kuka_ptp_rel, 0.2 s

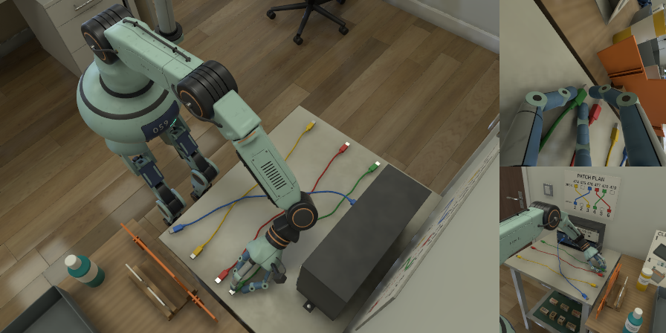R joints 1 69 58 121 -69 10, 600 -212 20, -10 -80 -59, -90 -19 40, 21, tips 0 -18 146, 16 9 146, -16 9 146. Torso joints 285. Base. Camera 825 -349 1016, -38 35 -86, 74 67 -5

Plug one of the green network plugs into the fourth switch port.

PTP_REL {A1 0.01, A2 0.05, A3 -0.02, A4 -0.01, A5 0.02, A6 0.02}
GRIP(7.7)
SET_thumb({thumb_x 0.0, thumb_y 6.0, thumb_z -3.0})
SET_index({index_x -8.6, index_y -5.0, index_z -4.0})
SET_middle({middle_x 9.2, middle_y -4.6, middle_z -4.3})
